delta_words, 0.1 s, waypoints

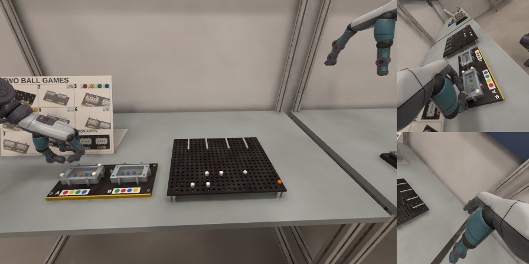R 455 110 565, 0 100 0, -39 0 92, 119, tips 21 -14 152, 30 130 154, 6 130 155. L -415 387 459, -1 100 0, -96 -1 -26, 0, tips 24 -44 134, 27 -70 136, 9 -55 80. Base. Head -23 31. Camera 1247, 0 52 86, 100 0 0

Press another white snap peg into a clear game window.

R right 1 tipaway 0t500500500 L right 2 down 2 tipnear 3 cw 1 tipleft 6t500497499i501504498m500500500 B500500500 E501504
